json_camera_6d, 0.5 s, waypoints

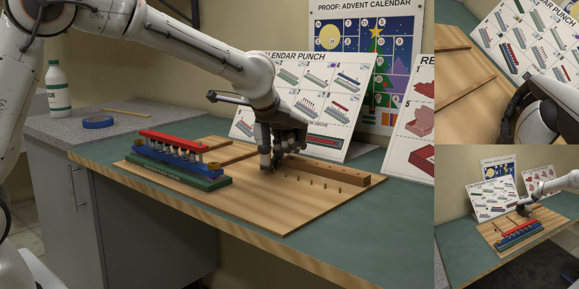R 143 59 1070, 7 95 31, 51 -30 80, 0, tips 25 49 153, 27 81 156, 9 61 97, -14 57 86, -30 57 78. Base. Camera 1229, -5 -96 -28
{"arm": {"position": [0.143, 0.059, 1.070], "rotation": [-0.855, -0.098, 0.508, 0.513, -0.299, 0.805], "gripper": 0.000, "thumb": [0.025, 0.049, 0.153], "index": [0.027, 0.081, 0.156], "middle": [0.009, 0.061, 0.097], "ring": [-0.014, 0.057, 0.086], "little": [-0.030, 0.057, 0.078]}, "base": [0.000, 0.000, 0.000]}

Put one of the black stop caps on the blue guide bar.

{"arm": {"position": [0.114, 0.029, 1.049], "rotation": [-0.856, -0.098, 0.508, 0.513, -0.299, 0.805], "gripper": 0.000, "thumb": [0.026, 0.057, 0.151], "index": [0.028, 0.074, 0.153], "middle": [0.009, 0.062, 0.090], "ring": [-0.015, 0.059, 0.080], "little": [-0.030, 0.059, 0.073]}, "base": [0.000, 0.000, 0.000]}
